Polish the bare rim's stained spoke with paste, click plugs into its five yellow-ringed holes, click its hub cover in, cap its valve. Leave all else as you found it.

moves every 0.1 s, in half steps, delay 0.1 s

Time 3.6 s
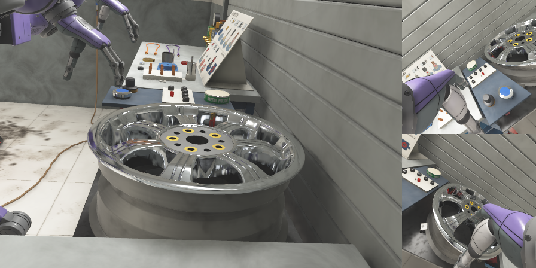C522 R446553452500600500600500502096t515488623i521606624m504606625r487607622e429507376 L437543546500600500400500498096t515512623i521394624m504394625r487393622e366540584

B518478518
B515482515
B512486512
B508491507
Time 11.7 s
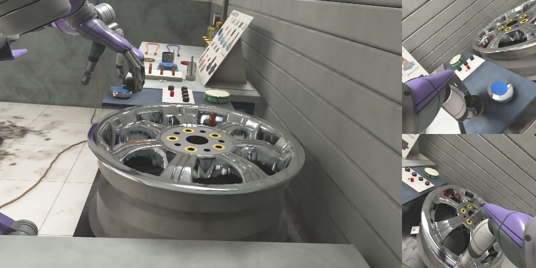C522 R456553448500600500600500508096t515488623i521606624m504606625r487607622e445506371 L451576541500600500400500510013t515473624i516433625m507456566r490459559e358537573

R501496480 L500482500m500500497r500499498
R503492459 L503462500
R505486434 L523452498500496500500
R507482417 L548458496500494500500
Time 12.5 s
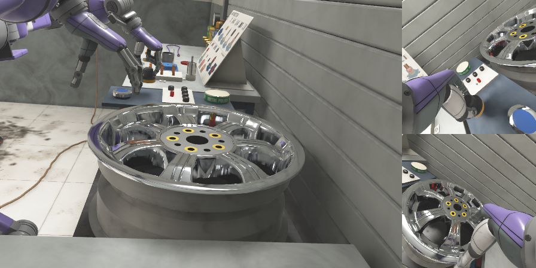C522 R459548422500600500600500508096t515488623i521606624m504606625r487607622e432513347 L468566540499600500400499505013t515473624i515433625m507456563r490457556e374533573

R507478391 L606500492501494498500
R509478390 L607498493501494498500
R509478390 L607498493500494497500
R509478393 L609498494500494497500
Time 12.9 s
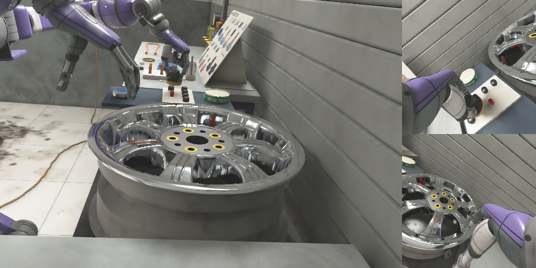C522 R460543399500600501600500509096t515488623i521606624m504606625r487607622e413520331 L489566539499600500400499501013t515473624i515433625m507456563r490457556e395531569

R507480404 L610498493501494498500e589472452
R506484421 L604500493501492498500e585470446
R505490444 L595498496503492497500e576482443
R504492461 L583506497501494498500e567498444
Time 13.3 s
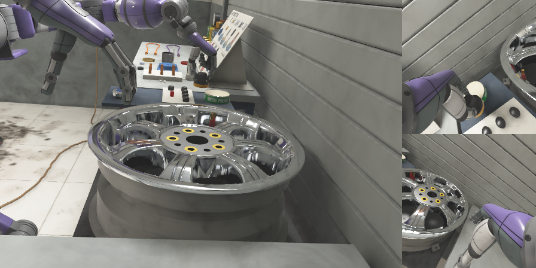C522 R462540380500600500600500508096t515488623i521606624m504606625r487607622e399526325 L511565537499600499400499496013t515473624i515433625m507456563r490457556e414527559

R503496481 L562508497501494498500
R501498493 L540512499501494498500
L520508501
hold
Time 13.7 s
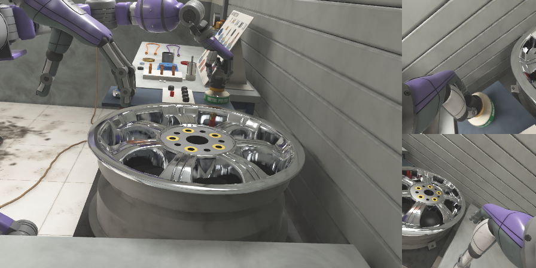C522 R462539377500600500600500508096t515488623i521606624m504606625r487607622e396528324 L523567537499600500400499492013t515473624i515433625m507456563r490457556e425527550

hold
hold
L498508499500500497500
L500516497
L500520497
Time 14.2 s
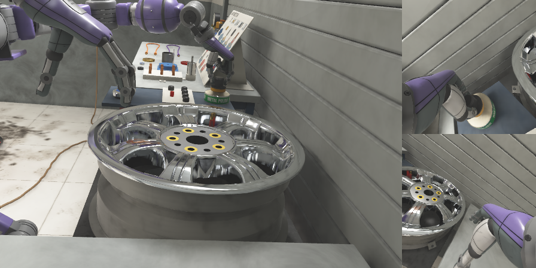C522 R462539377500600500600500508096t515488623i521606624m504606625r487607622e397528324 L523568537500600500400500492013t515473624i515433625m507456563r490457556e426527549

L500514500
hold
hold
L500488500
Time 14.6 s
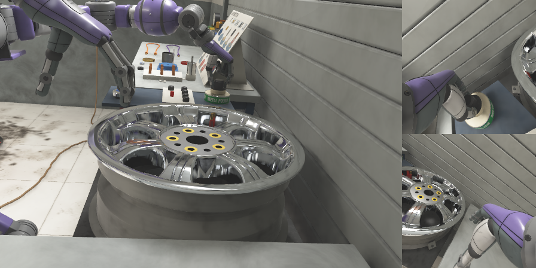C522 R462539377500600500600500508096t515488623i521606624m504606625r487607622e397528324 L523569536501600500400501492013t515472624i515433625m507456563r490457556e425528550

L498470496
L489470473500496500500
L478486445500492500500
L469500419500490500500e493486505
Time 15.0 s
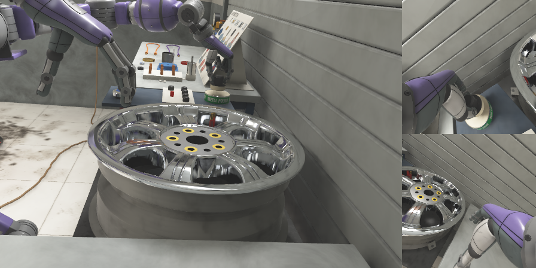C522 R462539377500600500600500508096t515488623i521606624m504606625r487607622e397528324 L521565533501600500400501490013t515472624i515432625m507456563r490457556e425526550

L463502404500492500500e498486499
L458502394500492500500e504484493
L458502394499492502500e514486483
L461500394499490502500e522488474
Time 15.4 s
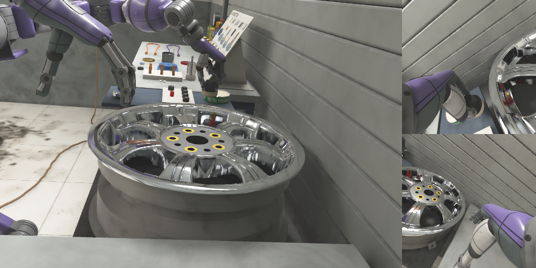C522 R462539377500600500600500508096t515488623i521606624m504606625r487607622e397528324 L514566513501600500401501484013t515472624i515432625m507456563r490457556e425524550

L459502396499490502500e527490468
L459504396500492500500e528488463
L459500396500492500500e530486458
L459502396500492500500e535484446
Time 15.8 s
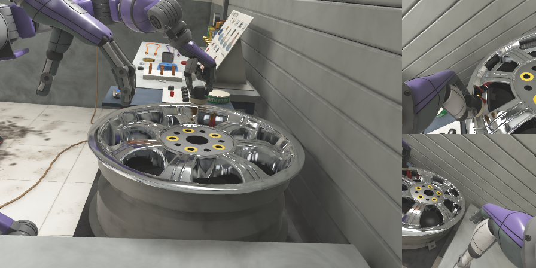C522 R462539377500600500600500508096t515488623i521606624m504606625r487607622e397528324 L506566492501600500402501478013t515472624i515432625m507456563r490457556e429521544

L459502393499492502500e535486443
L458504394500492503500e535488436
L461498397500490500500e535484427
L460504399500490500500
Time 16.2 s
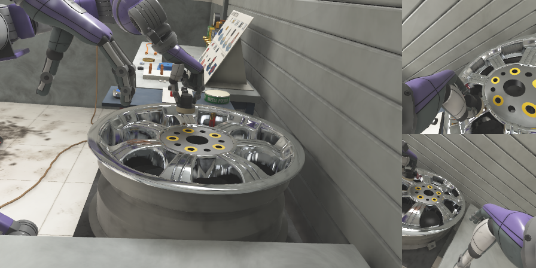C522 R462539377500600500600500508096t515488623i521606624m504606625r487607622e397528324 L497566470501600500404501472013t515472624i515432625m507456563r490457556e437518532

L459502396500492500500
L459504396499492502500
L461502400499492502500e520492410
L465508408500492500500e515492411
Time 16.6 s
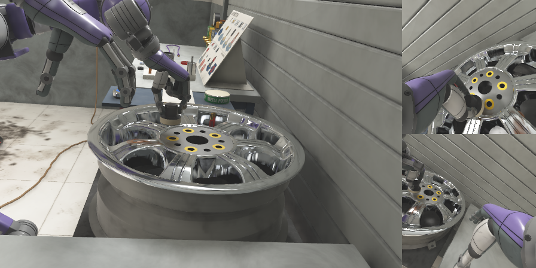C522 R462539377500600500600500508096t515488623i521606624m504606625r487607622e397528324 L489567448501600500406501465013t515472624i515432625m507456563r490457556e443517515

L470514423500492500500
L478518445500492500500
L487520466500492500500
L493524484500494500500
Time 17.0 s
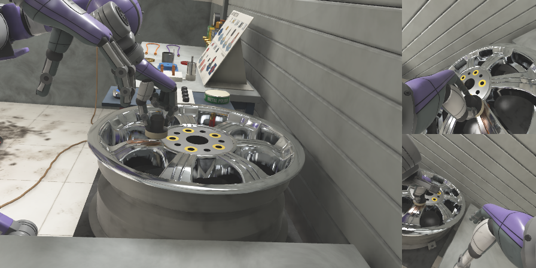C522 R462539377500600500600500508096t515488623i521606624m504606625r487607622e397528324 L483570434501600500408501460013t515472624i515432625m507456563r490457556e446517499

L497526495
L500516500
hold
hold
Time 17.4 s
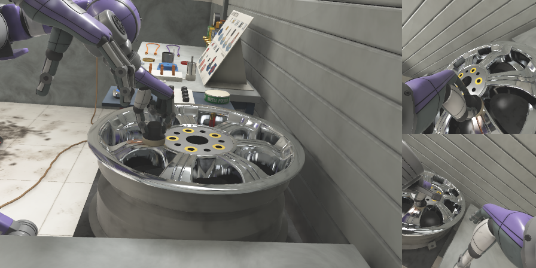C522 R462539377500600500600500508096t515488623i521606624m504606625r487607622e397528324 L483573432501600500409501458013t515473624i515433625m507456563r490457556e446519496

L479510491
L457510480
L442510473
L450510476e500500479
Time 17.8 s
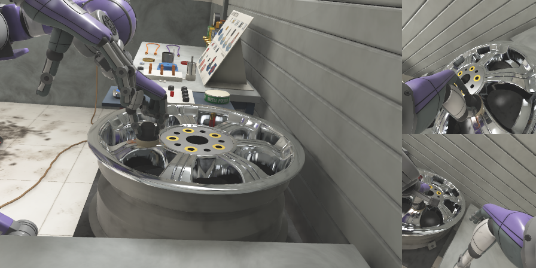C522 R462539377500600500600500508096t515488623i521606624m504606625r487607622e397528324 L478573430501600500409501458013t516471624i515432625m507456563r490457556e446519495

L485510493e499498492
L527508515e500498513
L552506528
L555506528
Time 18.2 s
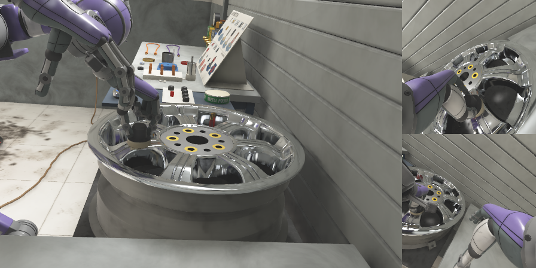C522 R462539377500600500600500508096t515488623i521606624m504606625r487607622e397528324 L477573429501600500409501458013t516473624i515433624m507456563r490457556e446519493

L516508508
L472508487
L447510474
L450510476
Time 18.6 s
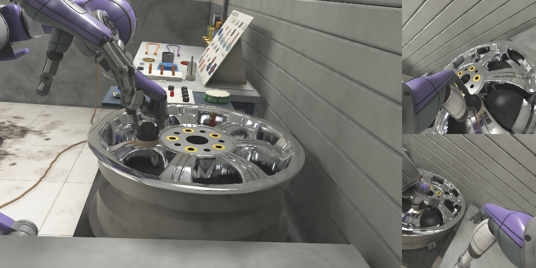C522 R462539377500600500600500508096t515488623i521606624m504606625r487607622e397528324 L478573430501600500409501458013t516472624i515432625m507456563r490457556e446519495

L487508494
L525508513
L552506528e501500524
L554506529e499498526
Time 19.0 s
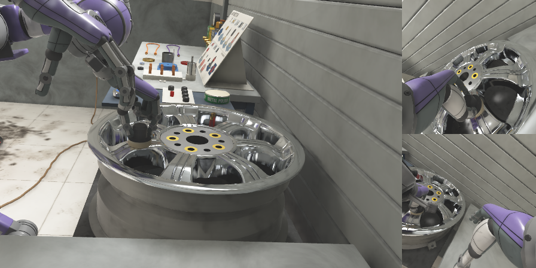C522 R462539377500600500600500508096t515488623i521606624m504606625r487607622e397528324 L477573429501600500409501458013t516472624i515433624m507456563r490457556e446519493

L517508511
L472508487
L447510474
L448510475
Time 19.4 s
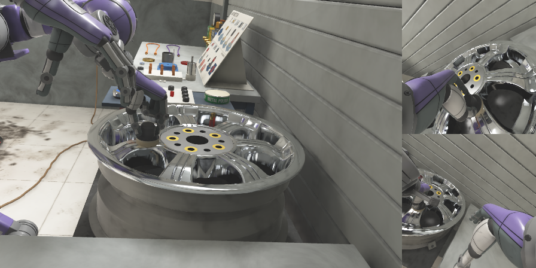C522 R462539377500600500600500508096t515488623i521606624m504606625r487607622e397528324 L478573430501600500409501458013t516472624i515432625m507456563r490457556e446519495

L487508494
L527506515
L552506528
L558506530e501502524
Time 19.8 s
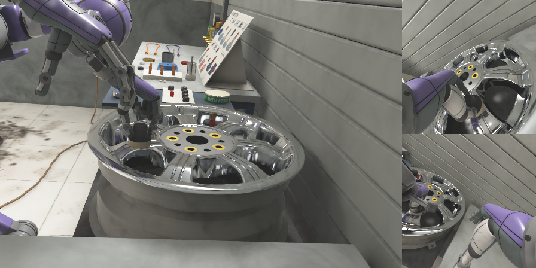C522 R462539377500600500600500508096t515488623i521606624m504606625r487607622e397528324 L477573429501600500409501458013t516472624i515432624m507456563r490457556e446519493

L540506521e500500516
Le501502506
R500502500
hold
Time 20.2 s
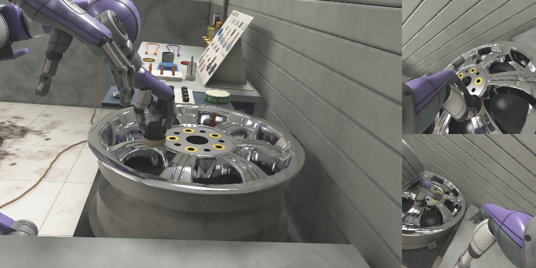C522 R462539377500600500600500508096t515488623i521606624m504606625r487607622e397528324 L483573432501600500409501458013t516472624i515433624m507456563r490457556e446519496

L502504504
L502486504
L502468507500502500500
L494464529500506500500
L482472556500510500500e490478565
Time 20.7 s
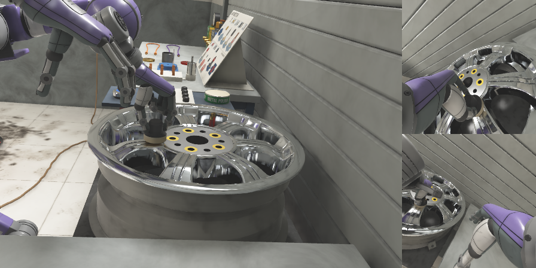C522 R462539377500600500600500508096t515488623i521606624m504606625r487607622e397528324 L483570433501600500409501458013t516472624i515432625m507456563r490457556e446518497

L475486586500512500500e483484598
L471494601500514500500e475492614
L469500609500514500500e466502622
L467498611500514500500e454502621
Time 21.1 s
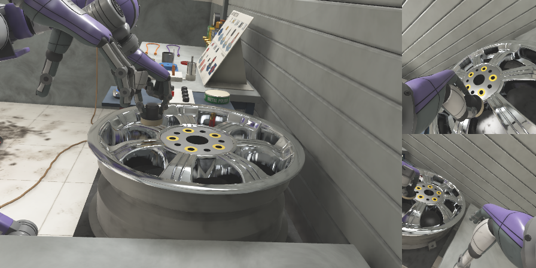C522 R462539377500600500600500508096t515488623i521606624m504606625r487607622e397528324 L478567449501600500406501466013t516472624i515432625m507456563r490457556e443515515

L466500612500512503500
L467502611500512503500
L467500611502512501500
L467498608502514501500e410516605
